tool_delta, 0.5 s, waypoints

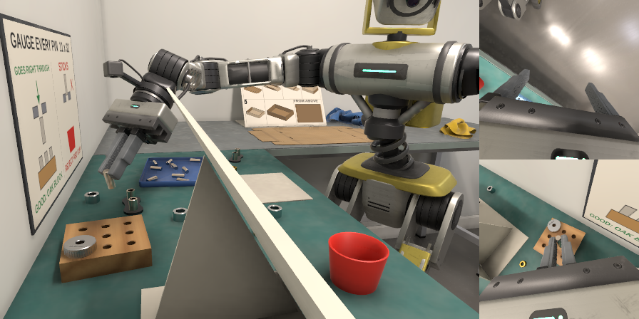R -195 169 507, -33 72 -61, -88 0 47, 10. L 505 136 316, 0 100 0, 71 0 -70, 110. Base. Camera 1096, 1 28 96, 100 -3 0

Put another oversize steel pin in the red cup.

R519485580508531493490 L500500500 B499500500
